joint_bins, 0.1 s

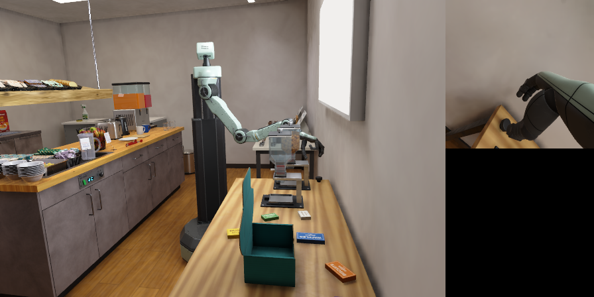R joints -54 34 78 3 -64 -27, 513 612 152, 32 7 -95, 24 96 15, 69, tips 19 12 148, 31 100 150, 8 101 150, -13 48 79. Torso joints 625. Base. Camera 2374 -206 607, -97 12 -19, 13 99 -4

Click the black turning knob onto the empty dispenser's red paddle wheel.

131 133 110 127 140 129 154 128 128 128 128 128 128 128 128 128 128 128 128 128 128 128 128
